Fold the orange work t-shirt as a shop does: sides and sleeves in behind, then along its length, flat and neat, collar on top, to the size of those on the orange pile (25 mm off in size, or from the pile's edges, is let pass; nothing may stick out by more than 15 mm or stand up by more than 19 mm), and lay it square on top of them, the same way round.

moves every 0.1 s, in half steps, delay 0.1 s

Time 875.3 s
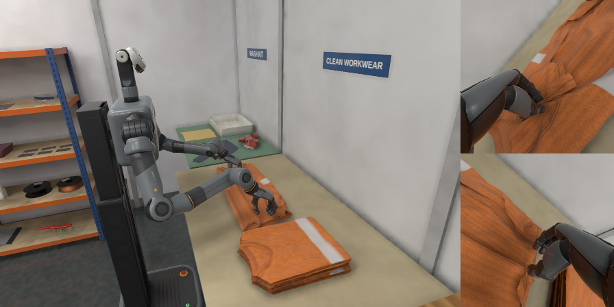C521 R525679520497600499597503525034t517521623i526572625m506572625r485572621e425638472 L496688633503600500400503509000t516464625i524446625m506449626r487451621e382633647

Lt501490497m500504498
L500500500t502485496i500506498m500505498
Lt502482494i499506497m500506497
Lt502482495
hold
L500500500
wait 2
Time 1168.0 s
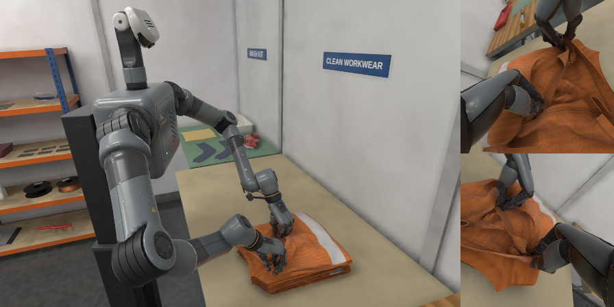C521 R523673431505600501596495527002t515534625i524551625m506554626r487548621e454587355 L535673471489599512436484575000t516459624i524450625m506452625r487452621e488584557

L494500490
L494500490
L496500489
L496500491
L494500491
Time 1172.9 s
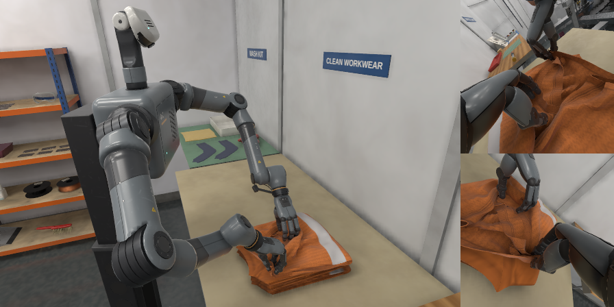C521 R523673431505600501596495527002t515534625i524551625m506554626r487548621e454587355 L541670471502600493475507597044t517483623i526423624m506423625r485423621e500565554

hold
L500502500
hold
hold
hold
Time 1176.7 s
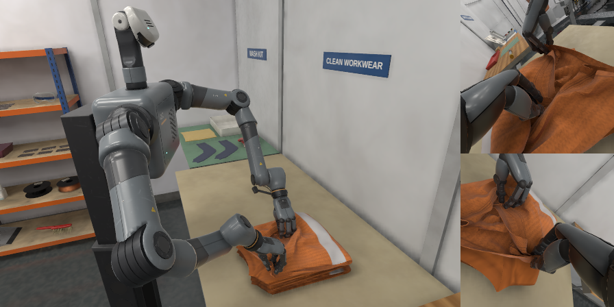C521 R523673431505600502596495527002t515534625i524551625m506554626r487548621e454587355 L540674475501600494476506597003t516464624i524445625m506444626r487445621e503561551

Lt500493500m500507499r501506499
Lt501493499m500503498r500505499
Li500503499m500504498
Lt501490497i500506498m500505498
Lt502487496i499508497m500506498
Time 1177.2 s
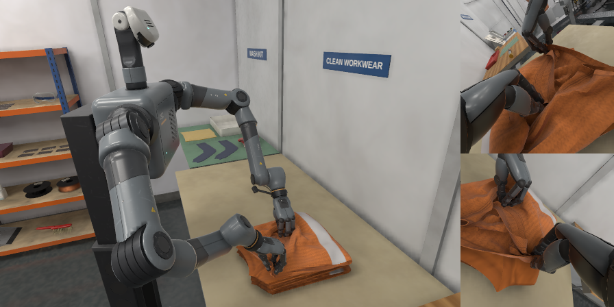C521 R523673431505600502596495527002t515534625i524551625m506554626r487548621e454587355 L540674476501600495476505597000t516462625i524449625m506447626r487452621e503560551

Lt502485495i499509497m500507497
hold
hold
hold
L501502502502498499500
L503498503t503494498i500502499m500500499r500496501
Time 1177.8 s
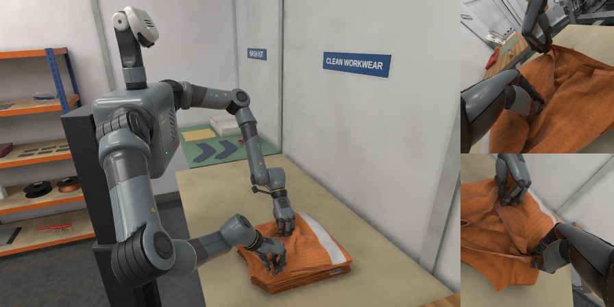C521 R523673431505600502596495527002t515534625i524551625m506554626r487548621e454587355 L540674476501600495476505597000t514458624i524451624m506449625r487452621e503560551

L504496505t502509500i501488502m500491501r499485502
L504494500t503522500i502475501m500476500r498476501
Lt502524500i502475501m500475499r498473500
Lt501518500i502479498m500480498r498483498
L501500497t500509500i501487498m500492499r499493499
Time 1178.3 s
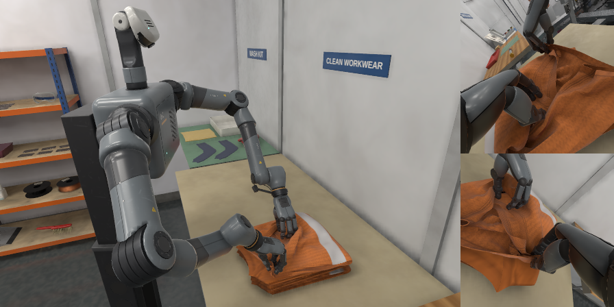C521 R523673431505600501596495527002t515534625i524551625m506554626r487548621e454587355 L540673476501600496475505597040t517481624i526426626m506423625r485423622e501562553

Li501495499m500499500
L501498497
L502498495i500501500
L503500492i500501500
L501500493
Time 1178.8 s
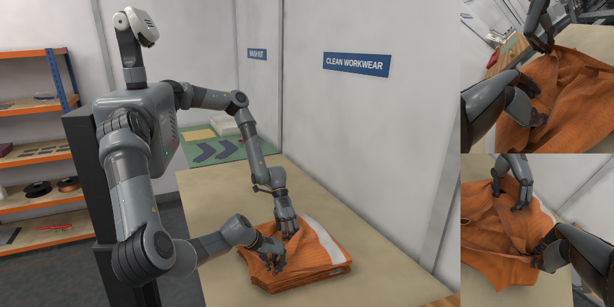C521 R523673431505600501596495527002t515534625i524551625m506554626r487548621e454587355 L541673475501600495475505597047t517485624i526421625m506422624r485422621e501562553

L501500493
L502500495
L501498493
L501498493
L501500493
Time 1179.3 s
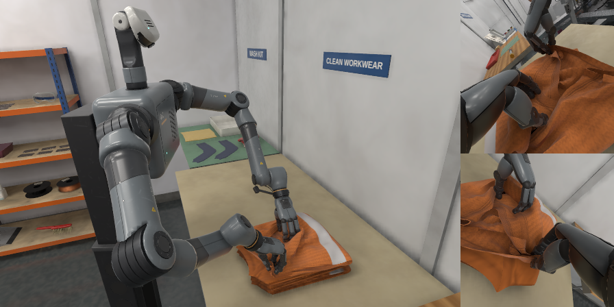C521 R523673431505600501596495527002t515534625i524551625m506554626r487548621e454587355 L541672474501600496475505597046t517485624i526422625m506422624r485422621e502563552

L502500495
L500500496
hold
hold
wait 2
L500502500
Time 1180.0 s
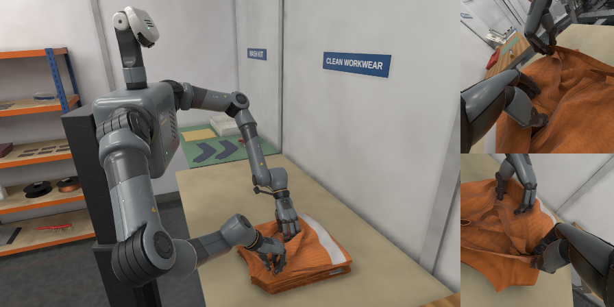C521 R523673431505600501596495527002t515534625i524551625m506554626r487548621e454587355 L542672473501600495475505597046t517485624i526422625m506422624r485422621e502563551

L500504500
L500504500
L500506500
L500506500
L500504500
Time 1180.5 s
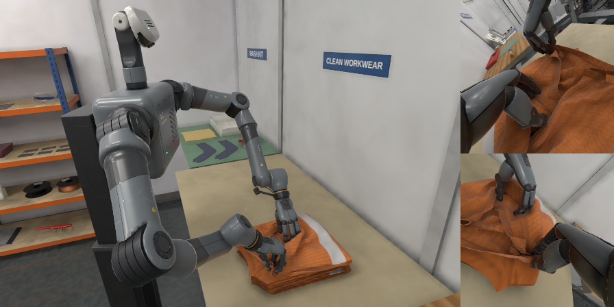C521 R523673431505600501596495527002t515534625i524551625m506554626r487548621e454587355 L542674472501600495475505597046t517485624i526422625m506422624r485422621e502564550

R500500500 L500500500
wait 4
Lt500499499
Lt500497499i500503500m500503500r500503500
L501502497497498499500t500495500i500505500m500505500r500505500
L500502496495498498500m500505500r500505500
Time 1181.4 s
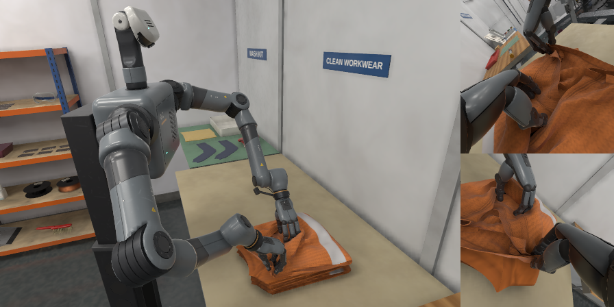C521 R523672431505600501596495527002t515534625i524551625m506554626r487548621e454587355 L542673472501600495475505597043t517483623i526423625m506423624r485423621e502564551

L501504497t500496500i500505500m500505500r501506500
L502504495497502499500t500496500i500505500m500505500r501506500
L501504493496502500500t500495500i500505500m500505500r501506500
L503506492496500500500i500505500m500505500r501506500
L501506493496500500500t500499500i500505500m500505500r501506500
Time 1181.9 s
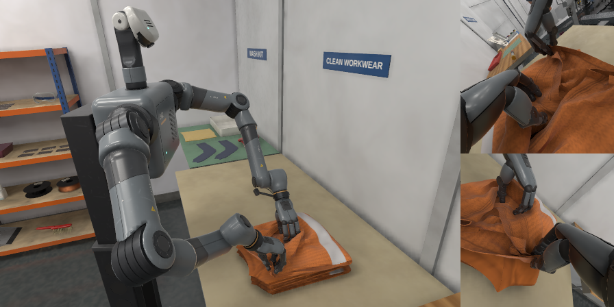C521 R523672431505600501596495527002t515534625i524551625m506554626r487548621e454587355 L542673471502600492475509596034t517481624i526431625m506431625r486433621e502564550

L500506494496500500500i500505500m500505500r501506500
L501508491495500498500i500505500m500505500r501506500
L501508491493500499500i500505500m500505500r501506500
L500508494493500499500i500505500m500505500r501506499
L501510491493500499500i500505500m500505500r501506499
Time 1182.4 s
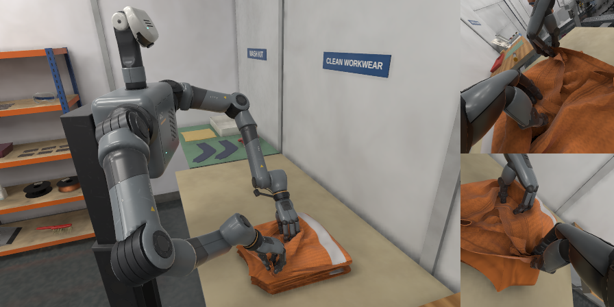C521 R522672431505600501596495527002t515534625i524551625m506554626r487548621e454587355 L542673470504599488474513596030t516486624i525439625m506440625r487443621e502564549

L501510491493500499500i499505500m500505500r501506500
L501510491493502499500i499506500m500505500
L501510491491502499500i499506500m500505500r500505500
L503512490491500499500i499506500m500505500r500504500
L501512491493500499500i499506499m500506500
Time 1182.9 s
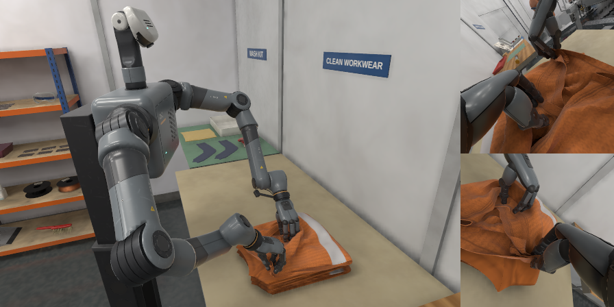C521 R522672431505600501596495527002t515534625i524551625m506554626r487548621e454587355 L543673469504599484475516595026t516490624i524447625m506447625r487450621e504563547

Lt500489500i500503499m500501500
Lt501484499i500504499m500501499
Lt501479498i500505498m500502498
Lt501477497i499506498m500503498
Lt501481497i500505498m500504499
